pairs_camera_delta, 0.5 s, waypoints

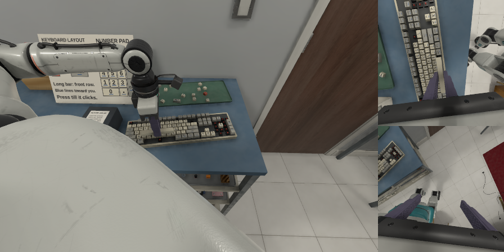R 311 68 37, 0 66 75, 75 49 -44, 128. L -113 15 531, 0 66 75, 14 74 -66, 17. Base. Head 41 49. Camera 1338, 0 -66 -75

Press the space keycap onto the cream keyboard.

R: position x=+0 y=+0 z=+0 | L: position x=+3 y=+15 z=+18 rotation rx=+0.0 ry=-0.1 rz=+0.7 grip=-8 | base forward=+0 left=+0 turn_left=+0.0
